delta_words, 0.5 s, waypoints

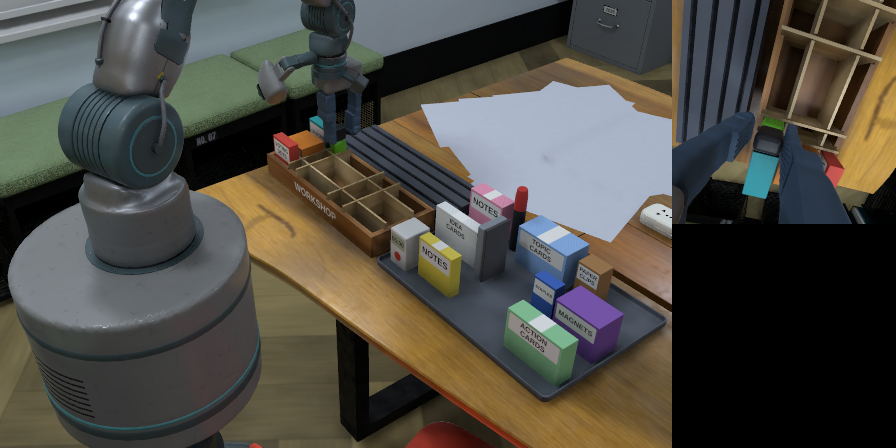R -30 699 1287, 0 100 0, -83 0 -55, 36. Base. Camera 1556, -2 58 82, 100 3 0

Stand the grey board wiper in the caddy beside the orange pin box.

R left 1 up 24 near 1 tipaway 0 open 1 B500500500
